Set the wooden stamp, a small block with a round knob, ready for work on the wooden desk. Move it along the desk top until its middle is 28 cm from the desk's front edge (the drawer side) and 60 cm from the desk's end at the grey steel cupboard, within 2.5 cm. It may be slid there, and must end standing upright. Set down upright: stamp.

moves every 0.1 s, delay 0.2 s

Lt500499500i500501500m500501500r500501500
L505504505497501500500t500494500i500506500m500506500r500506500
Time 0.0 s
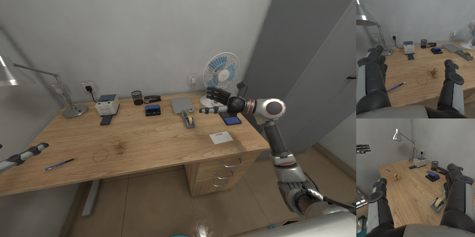C541 R531572361407507536536498593126t500425645i523574647m500574647r477574647e610626286 L381572302504511599600507496126t500576645i523426647m500426647r477426647e394640210

L513511512492502501500t500488500i500512500m500512500r500512500
L519517518488502501500t500489500i500511500m500511500r500511500
L524521521485503501500t500491500i500511500m500511500r500511500
L526523523483503501500t500493500i500504500m500504500r500504500
L525524524482503502500t500494500i500504500m500504500r500504500e470482527
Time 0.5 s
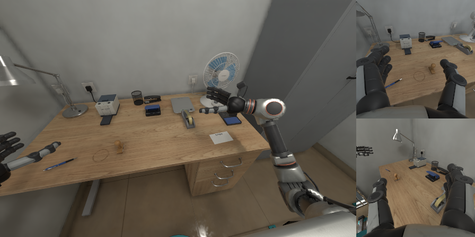C541 R530572361407507536536498593126t500425645i523574647m500574647r477574647e610626286 L388578309506524597599508492108t500564645i523438647m500438647r477438647e389637211

L525524524483504502500t500500501i500501500m500501500r500501500e473482532
L525525525483504501500t500491502i500508501m500508501r500508501e476482535
L524526525483503501500t500499499i500502500m500502500r500502500e482483540
L523526524483504501500t500498499i500499500m500499500r500499500e490485542
L522526524483504501500t500490500i500505500m500505500r500505500e496488543
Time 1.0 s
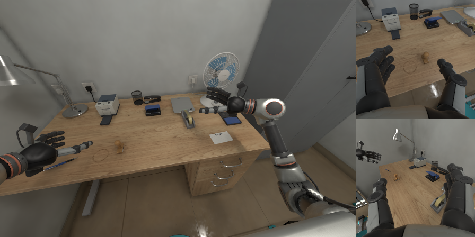C541 R530572361407507536536498593126t500425645i523574647m500574647r477574647e610626286 L402592322511554584598506484093t500557647i523446647m500446647r477446647e374628226

L521527525483504502500t500500499i500500499m500500499r500500499e493484540
L519528524483504502500t500494500i500503500m500503500r500503500e493482535
L516528523484503501500t500504499i500497500m500497500r500497500e494482530
L511524519487502500500e497486524
L507519514490502500500
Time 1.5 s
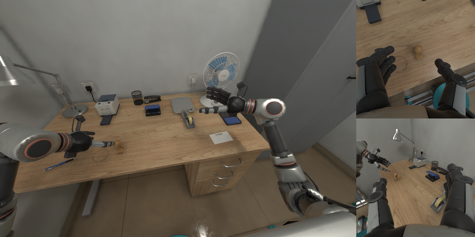C541 R530572361407507536536498593126t500425645i523574647m500574647r477574647e610626286 L413609335513578561597503476087t500552646i523447647m500447647r477447647e370620247

L504512508494502500500
hold
L500501500
L500500500
Lt500499500
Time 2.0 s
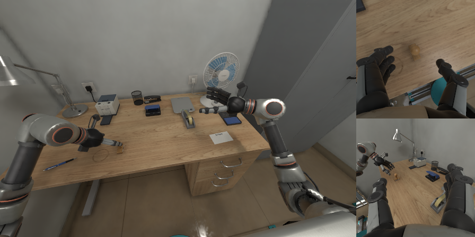C541 R531572361407507536536498593126t500425645i523574647m500574647r477574647e610626286 L416616340514585550596500473093t500556645i523445647m500445647r477445647e371617256

L502505504t500492500i500505500m500505500r500505500
L503513508t500487500i500510500m500510500r500510500
L504519511t500490500i500511500m500511500r500511500
L505522513t500493500i500511500m500511500r500511500
L504520512i500511500m500511500r500511500
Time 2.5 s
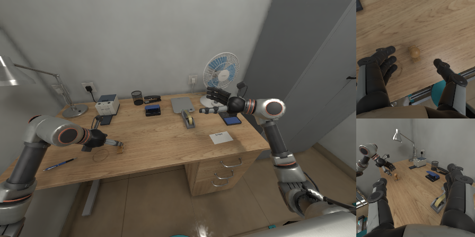C541 R530572361407507536536498593126t500425645i523574647m500574647r477574647e610626286 L417620343514585550596500473078t500548645i523452647m500452647r477452647e371618256

L502515509t500496500i500511500m500511500r500511500
L501509505t500494500i500511500m500511500r500511500
L501504502t500492500i500505500m500505500r500505500
Lt500489499i500505499m500505499r500504499e503503500
Lt500492499i500506499m500506499r500506499
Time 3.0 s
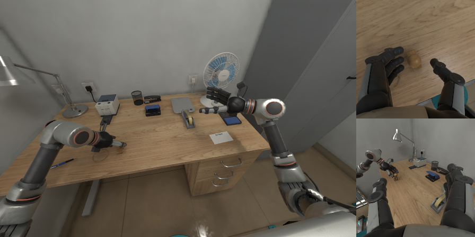C541 R531572361407507536536498593126t500425645i523574647m500574647r477574647e610626286 L418628348514585550596500473055t500541645i523468647m500468647r477468647e374620256

Lt500498500i500502500m500502500r500502500
L500500500500500501500t500496500i500506500m500506500r500506500
Lt500491500i500510500m500510500r500510500
Lt500488500i500510500m500510500r500510500
Lt500488500i500505500m500505500r500505500
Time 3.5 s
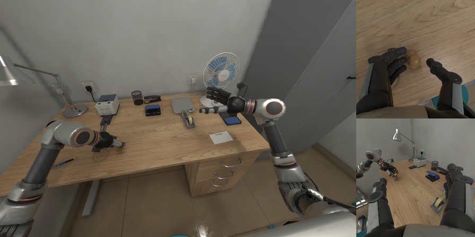C541 R531572361407507536536498593126t500425645i523574647m500574647r477574647e610626286 L419628348514585550596500473040t500532645i523474647m500474647r477474647e375621256

Lt500499500i500501500m500501500r500501500
Lt500497498i500502499m500504498r500502499
Lt500493496i500504498m500508497r500504498
Lt500489496i500505498m500509497r500505498
L500497500
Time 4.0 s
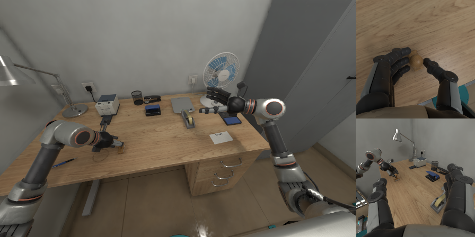C541 R531572361407507536536498593126t500425645i523574647m500574647r477574647e610626286 L419628348514585550596500473028t500525645i523482646m500479647r477482646e375621256

L500492500i500503499m500510497r500503499
L501486501m500511497
L503480502i500502500m500512497r500502500
L505479503
L506481505e506495516
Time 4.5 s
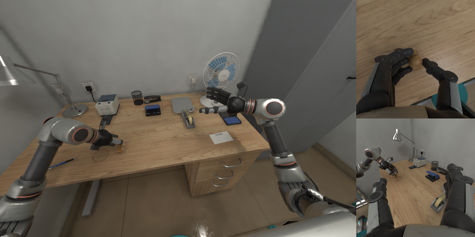C541 R531572361407507536536498593126t500425645i523574647m500574647r477574647e610626286 L419624348514585550596500473026t500522644i523487644m500478647r477487644e374619258

L505488505e506498513
L503495503t500491498i500501500m500513496r500501500
hold
hold
Li500501500m500514496r500501500
